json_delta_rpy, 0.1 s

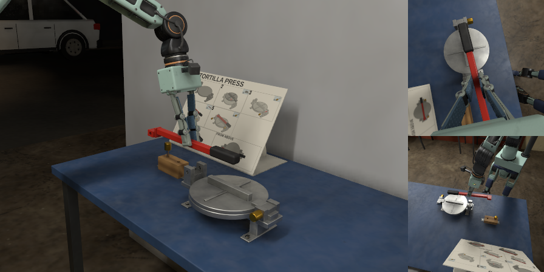R 611 -55 1039, 11 -26 -96, -91 -41 1, 17. Base. Camera 264 -947 1363, 38 87 -32, 92 -39 3

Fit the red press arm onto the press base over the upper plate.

{"arm": {"position": {"x": 15.2, "y": -20.6, "z": -2.9}, "rotation": {"roll": -0.5, "pitch": -0.2, "yaw": -0.8}, "grip": 0.00}}
